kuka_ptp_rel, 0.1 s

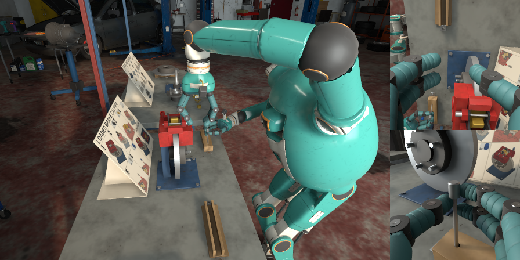R joints -15 39 -3 129 137 -15 -17, 369 -211 96, 81 59 -2, 59 -81 -2, 3, tips 0 -10 145, 12 12 147, -12 8 146. L joints 154 68 -110 101 -52 86 54, 460 169 362, 1 0 -100, 100 1 1, 30, tips 0 24 145, 12 -23 147, -12 -23 147. Torso joints 418. Base. Camera 525 795 686, -8 -87 -49, -100 9 -1

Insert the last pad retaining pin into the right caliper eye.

R: PTP_REL {A1 0.03, A2 2.90, A3 0.33, A4 1.89, A5 0.40, A6 2.11, A7 2.18}
R: GRIP(0.0)
L: GRIP(29.9)
